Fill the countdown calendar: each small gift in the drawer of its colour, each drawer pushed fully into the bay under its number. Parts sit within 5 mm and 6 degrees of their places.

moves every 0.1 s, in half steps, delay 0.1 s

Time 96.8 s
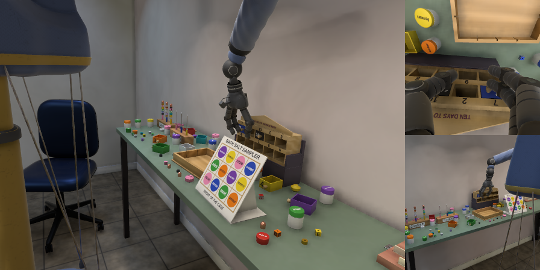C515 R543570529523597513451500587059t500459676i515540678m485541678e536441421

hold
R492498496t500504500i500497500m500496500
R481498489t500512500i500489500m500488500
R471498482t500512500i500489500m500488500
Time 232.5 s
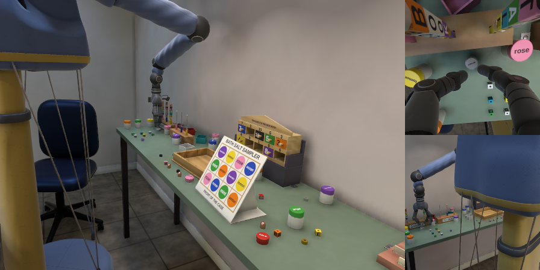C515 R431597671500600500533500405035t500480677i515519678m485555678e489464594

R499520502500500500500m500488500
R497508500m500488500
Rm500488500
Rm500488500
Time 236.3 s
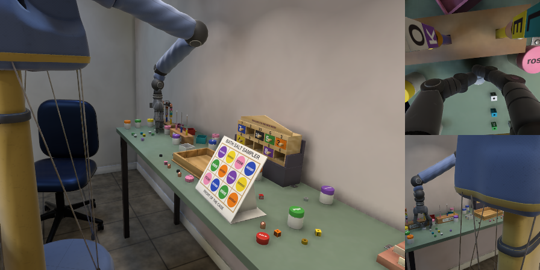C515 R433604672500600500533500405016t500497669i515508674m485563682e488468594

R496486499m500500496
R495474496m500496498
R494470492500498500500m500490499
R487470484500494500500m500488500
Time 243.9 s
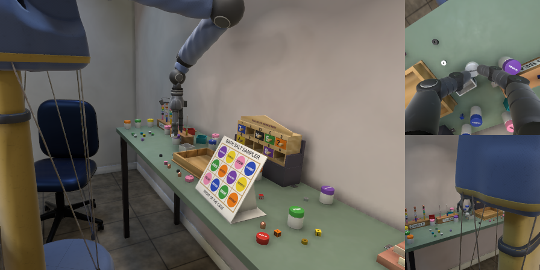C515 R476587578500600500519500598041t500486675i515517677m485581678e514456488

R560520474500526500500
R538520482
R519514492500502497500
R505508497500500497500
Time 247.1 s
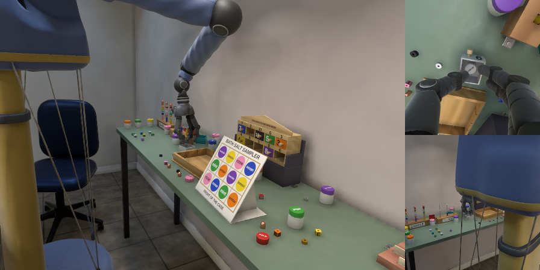C515 R483595577513598484577500563022t500482677i515519678m485533678e516461507

R494496501497510497500m500488500e502492523
Ri500499500m500500499
Rt500505497i500494498m500498498
Rt500498500i500499500m500494500
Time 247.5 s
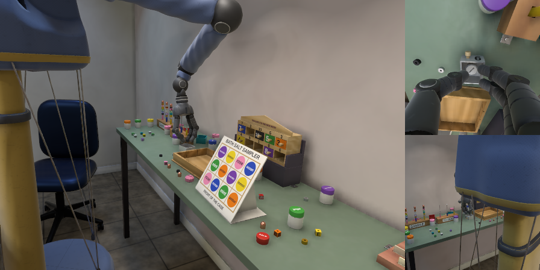C515 R482595577514597482580500560016t500483676i515517678m485526677e516460510

Rt500492500i500506500m500498501
R496498502t500483501i500516501m500509501e501494506
R497500500t500478500i500522500m500519500e502486510
R499500502500498500500t500482500i500519500m500518500e502486510
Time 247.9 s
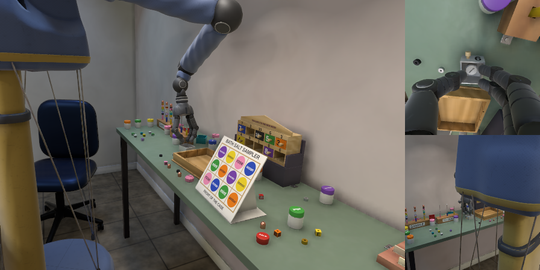C515 R482595577514597482580500560033t500471676i515527678m485528678e516458512

Rt500489500m500511500e502484510
R497500500500498500500
R497500500500498500500
R497506500
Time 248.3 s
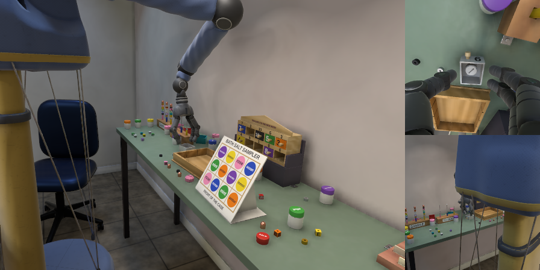C515 R482596577514597482579500561062t500457676i515542678m485542678e517456514

R497512500
R497524500
R496530502
R497526500
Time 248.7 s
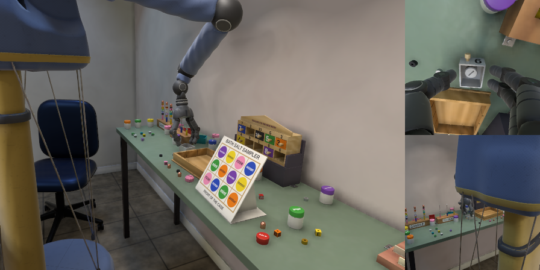C515 R482601578514597482579500561063t500457676i515542678m485542678e516459515

R497518500
hold
R496500499
hold
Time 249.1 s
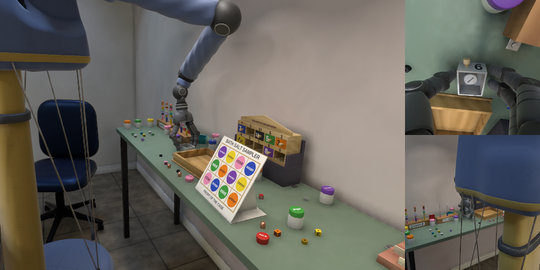C515 R482603578514597482579500561063t500457676i515542678m485542678e516461515

hold
Rt500504500i500496500m500496500
Rt500505500i500495500m500495500
Rt500505500m500495500
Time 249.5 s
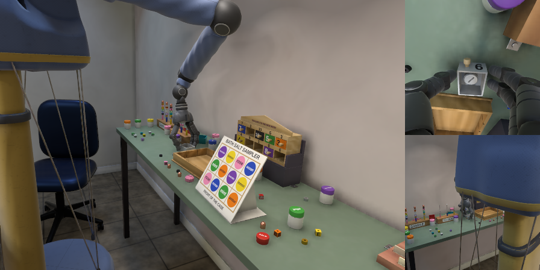C515 R482603578514597482579500561057t500460677i515539678m485539678e516461515

Rt500505500i500495500m500495500
Rt500505500i500495500m500495500
Rt500501500i500495500m500495500
Rt500503499i500498499m500498499
Rt500509498i500495499m500494499
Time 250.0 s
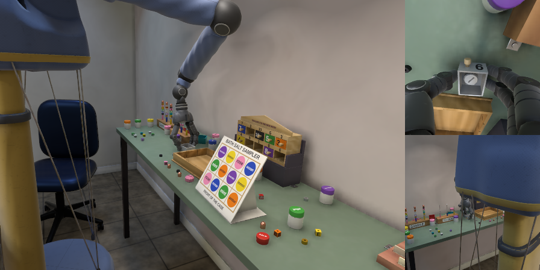C515 R482603578514597482579500561050t500462677i515535678m485535678e516461515

Rt500515496i500491498m500491498
Rm500490498
Rt500514497i500489498m500489498
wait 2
R497490500
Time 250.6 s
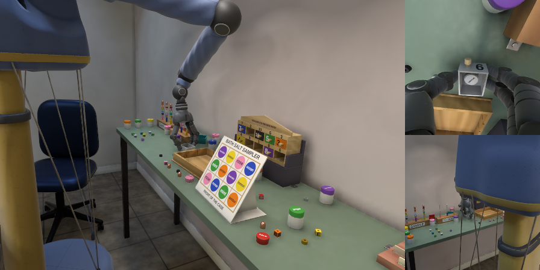C515 R482603578514597482579500561048t500464676i515535678m485535678e516461515

R498480499
R504466495
R508454491500498500500e505470481
R515440481499494502500
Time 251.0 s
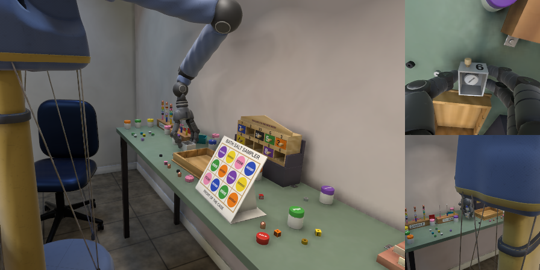C515 R484596576514597483578500562048t500464676i515535678m485535678e517457512

R521428471497488503500
R531420466496474505500
R536418457496458505500
R539424452497450503500e495446408
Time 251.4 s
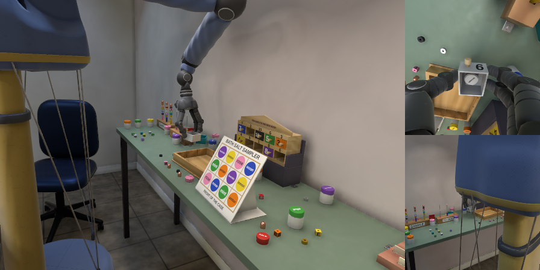C515 R491580568515598485562503579048t500464676i515535678m485535678e517446498

R543434450499448502500e488452405
R546450447498450499500e483462398
R547466446498452499500e478472391
R550486443498454499500
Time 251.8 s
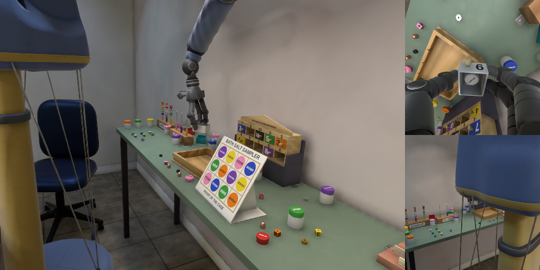C515 R502571557519598490529504596048t500464676i515535678m485535678e514437477

R552502439500454500500
R555516436500450500500
R557522433501446498500
R559522435501446498500
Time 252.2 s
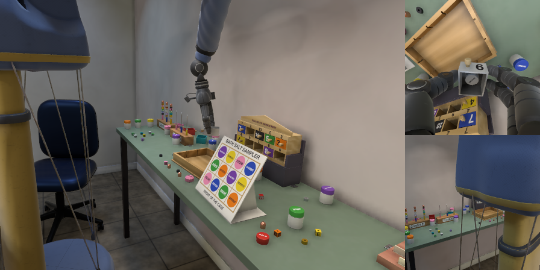C515 R512574545521598497497504600048t500465676i515535678m485535678e505437454

R557520433501446498500
R559518435501448498500
R559514435501454498500
R557508443503464500500
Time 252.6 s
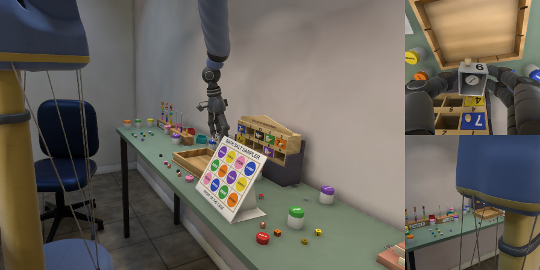C515 R527579529521598506458504591048t500465676i515535678m485535678e495436435

R554506454506476499500
R548504470506486499500
R542500483506494499500
R534498497
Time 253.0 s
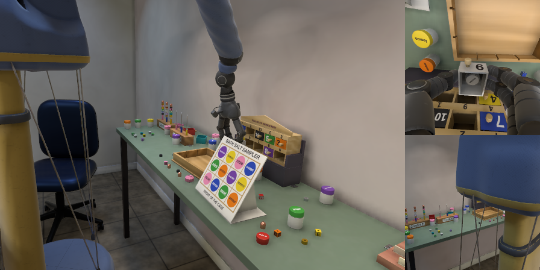C515 R537580524519598511450500587048t500465676i515535678m485535678e490436429

R523496503
R509496505
R500496503
hold
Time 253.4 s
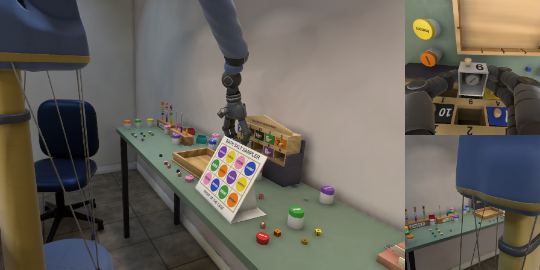C515 R540580524520597511450500587048t500465676i515535678m485535678e490436429

hold
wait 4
R497496503
R499498504501500498500
R502500504
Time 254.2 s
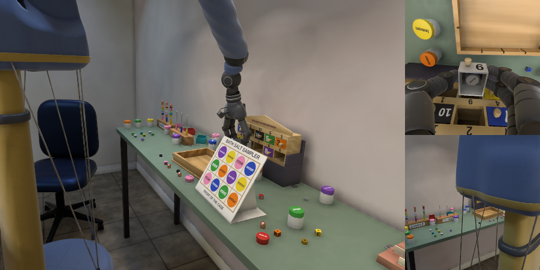C515 R540580525520597511450500587048t500465676i515535678m485535678e491436430

R503500503501500498500
R503498505
R503496505e508496509
R506496505
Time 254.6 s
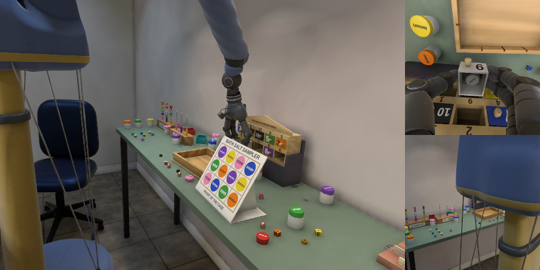C515 R542581525520597512450500587048t500465676i515535678m485535678e491436431

R506496505
R505498504
R506496505
R508496506
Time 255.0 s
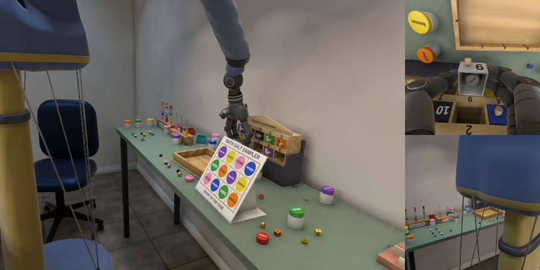C515 R543581526521597512450500587048t500464676i515535678m485535678e493436432

R508496506
R506496505
hold
hold
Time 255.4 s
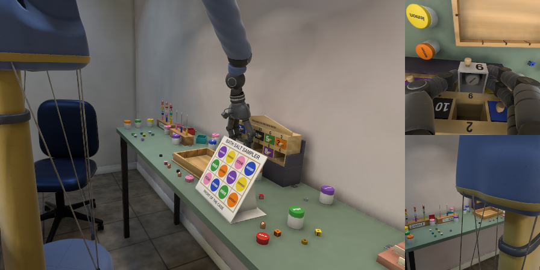C515 R545581527521597512450500587048t500464676i515535678m485535678e493436433

Rt500513497i500490498
Rt500506499i500496499m500495499
Rt500499500i500501500m500501500
Rt500498500i500502500m500502500
Rt500497500i500503500m500503500
